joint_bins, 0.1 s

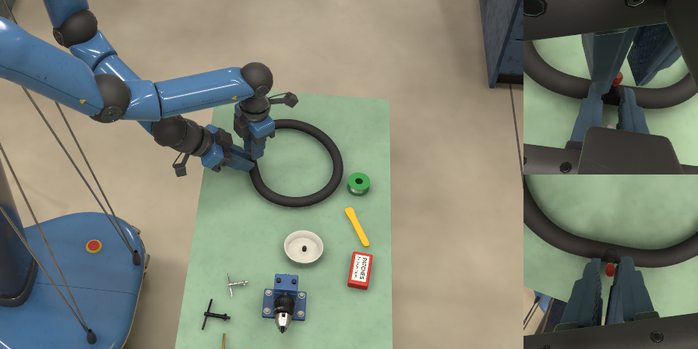R joints -27 34 53 0 -87 167, 570 32 73, 0 0 -100, 64 -77 0, 22. L joints -38 8 71 -49 -56 75, 552 27 32, 73 22 -64, 29 -96 0, 20. Torso joints 815. Base. Camera 702 -1270 1599, -5 63 -78, 99 11 2

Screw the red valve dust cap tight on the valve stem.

128 126 137 129 123 128 77 125 125 136 129 123 126 87 128 128 128 128
